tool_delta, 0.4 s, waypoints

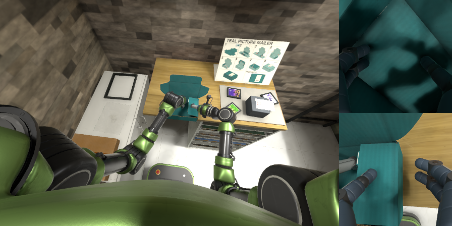R 192 727 433, -9 73 68, 99 14 -3, 58, tips 0 -38 145, 12 37 146, -12 38 146. L 47 795 446, -12 98 15, 83 2 55, 79, tips 0 49 145, 12 -47 147, -12 -48 145. Base. Camera 815, 0 89 46, 100 0 0

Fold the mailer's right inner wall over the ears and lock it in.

R500496519498502499504t500496500i500500500m500501500 L496496514501500501499t500499501i500500500m500501501 B500500500
